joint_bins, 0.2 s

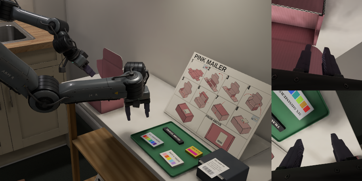R joints 34 2 24 65 -71 -91 -18, 604 -294 82, 18 12 -98, -91 41 -12, 64. L joints 63 29 -84 91 -52 -53 130, 600 101 117, 61 1 -79, -1 100 0, 28. Torso joints 585. Base. Camera -17 -1141 726, 52 72 -46, 82 -57 3

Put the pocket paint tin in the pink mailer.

137 140 125 106 136 127 94 173 128 128 128 128 129 128 128 76 128 128 128 128
